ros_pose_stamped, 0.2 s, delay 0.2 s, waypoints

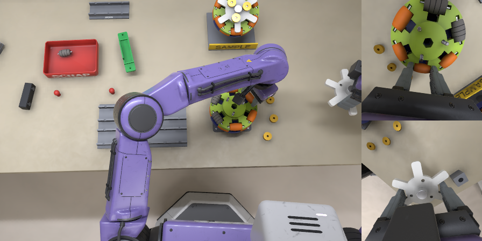R 483 -309 167, 0 0 -100, 91 -42 0, 82. L 493 -63 74, 0 0 -100, 82 58 0, 40. Base. Camera 142 132 963, 29 1 -96, 5 -100 0
right_pose: {position: {x: 0.4827, y: -0.3088, z: 0.1668}, orientation: {x: -0.841, y: -0.540, z: -0.002, w: 0.001}}
right_gripper: {position: 0.0820}
left_pose: {position: {x: 0.4928, y: -0.0629, z: 0.0735}, orientation: {x: -0.460, y: -0.888, z: 0.000, w: 0.000}}
left_gripper: {position: 0.0397}
base: {forward: 0.0000, left: 0.0000, turn_left: 0.000}

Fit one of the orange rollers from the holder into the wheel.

right_pose: {position: {x: 0.4829, y: -0.3082, z: 0.1672}, orientation: {x: -0.840, y: -0.542, z: -0.002, w: 0.002}}
right_gripper: {position: 0.0745}
left_pose: {position: {x: 0.4931, y: -0.0623, z: 0.0828}, orientation: {x: -0.460, y: -0.888, z: 0.002, w: 0.004}}
left_gripper: {position: 0.0468}
base: {forward: -0.0002, left: 0.0000, turn_left: 0.000}
